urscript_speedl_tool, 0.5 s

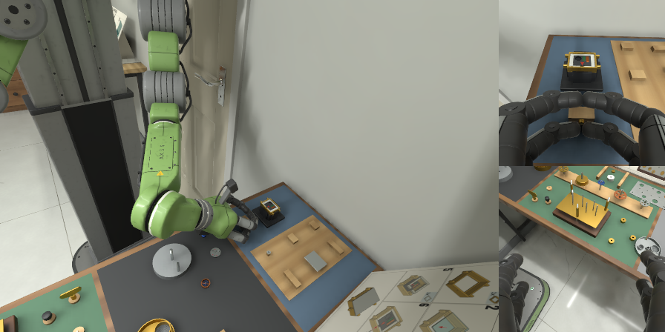R -560 388 186, 62 74 -27, -35 -5 -94, 126, tips 18 -74 147, 18 74 147, -18 74 147, -18 -74 147. L 53 493 421, 66 57 49, 59 0 -80, 0, tips 18 7 130, 18 -7 130, -18 -9 131, -18 8 131. Base. Camera 527, 7 61 79, 99 -12 0

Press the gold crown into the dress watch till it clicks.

speedl(in_tool([0.000, 0.000, 0.000, 0.00, 0.00, 0.00]), a=5) # right
rq_move(0) # right
set_thumb([0.000, 0.000, 0.000]) # right
set_index([0.000, 0.000, 0.000]) # right
set_middle([0.000, 0.000, 0.000]) # right
set_ring([0.000, 0.000, 0.000]) # right
speedl(in_tool([-0.005, 0.000, -0.008, 0.00, 0.00, 0.00]), a=5) # left
rq_move(255) # left
set_thumb([0.000, 0.004, 0.002]) # left
set_index([0.000, -0.004, 0.002]) # left
set_middle([0.000, -0.004, 0.003]) # left
set_ring([0.000, 0.004, 0.003]) # left
set_base([0.000, 0.000, 0.000])
